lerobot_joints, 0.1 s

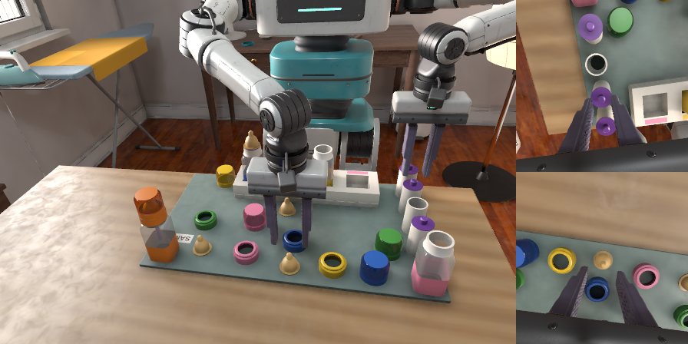R joints 87 -1 -105 46 -81 78 -134, 572 -19 80, -2 0 -100, 1 -100 0, 48. L joints 98 55 -108 122 -92 78 -113, 377 224 123, 0 0 -100, 1 -100 0, 30. Torso joints 378. Base. Camera 1050 57 558, -80 -21 -56, -21 98 -7
{"right_j1.pos": 87.2, "right_j2.pos": -0.8, "right_j3.pos": -105.0, "right_j4.pos": 46.1, "right_j5.pos": -80.8, "right_j6.pos": 77.9, "right_j7.pos": -134.3, "right_grip.pos": 37, "left_j1.pos": 98.4, "left_j2.pos": 55.2, "left_j3.pos": -107.9, "left_j4.pos": 122.1, "left_j5.pos": -91.8, "left_j6.pos": 78.3, "left_j7.pos": -113.0, "left_grip.pos": 23, "t1.pos": 378.0, "forward.pos": 0.0, "left.pos": 0.0, "turn_left.pos": 0.0}

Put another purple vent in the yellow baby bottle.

{"right_j1.pos": 86.3, "right_j2.pos": -2.2, "right_j3.pos": -105.1, "right_j4.pos": 42.3, "right_j5.pos": -81.2, "right_j6.pos": 77.3, "right_j7.pos": -136.3, "right_grip.pos": 37, "left_j1.pos": 98.4, "left_j2.pos": 55.2, "left_j3.pos": -107.9, "left_j4.pos": 122.1, "left_j5.pos": -91.8, "left_j6.pos": 78.2, "left_j7.pos": -113.1, "left_grip.pos": 23, "t1.pos": 378.1, "forward.pos": 0.0, "left.pos": 0.0, "turn_left.pos": 0.0}
